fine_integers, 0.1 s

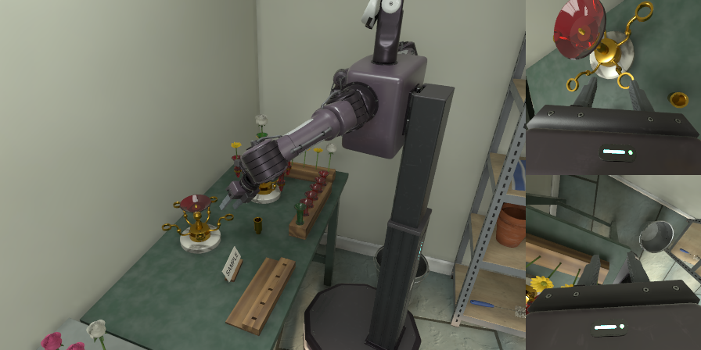R 373 -446 191, 0 0 -100, -78 -62 0, 44. L 457 315 180, 56 20 -81, -23 -89 -39, 53. Base. Camera -299 1187 984, 49 -71 -51, -83 -56 -3
37294,-44601,19097,28302,-13615,-32,4419,45723,31485,18043,-26734,4874,-7686,5255,0,0,0

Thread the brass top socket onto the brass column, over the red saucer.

37333,-44611,19086,28307,-13620,-39,4419,44863,30593,17245,-28225,1241,-7499,5255,-8,0,2
